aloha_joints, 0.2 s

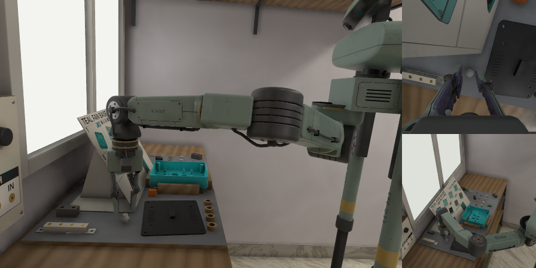R joints -63 105 96 87 75 85 -141, 763 189 824, 0 0 -100, -88 -47 0, 29. Torso joints 586. Base. Camera 462 802 1144, 17 -97 -19, -98 -18 6
[-1.095, 1.827, 1.674, 1.514, 1.314, 1.485, -2.456, 0.24, 0.586, 0.000, 0.000, 0.000]

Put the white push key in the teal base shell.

[-1.099, 1.815, 1.686, 1.523, 1.325, 1.470, -2.459, 0.24, 0.586, 0.000, 0.000, 0.000]
